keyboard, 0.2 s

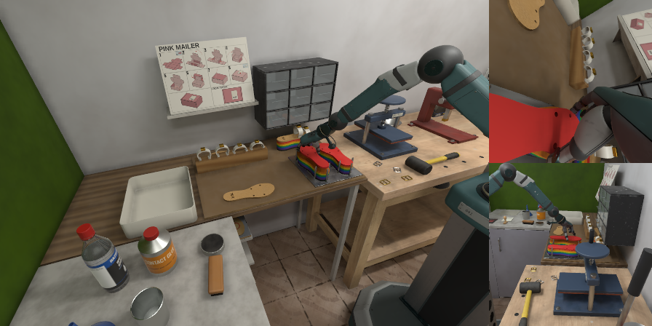R 277 585 995, 15 91 39, -94 0 35, 54, tips 14 0 125, 16 93 126, 6 45 63. Base. Camera 1581, -3 54 84, 100 6 0

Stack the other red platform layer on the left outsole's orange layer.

> f13 x15
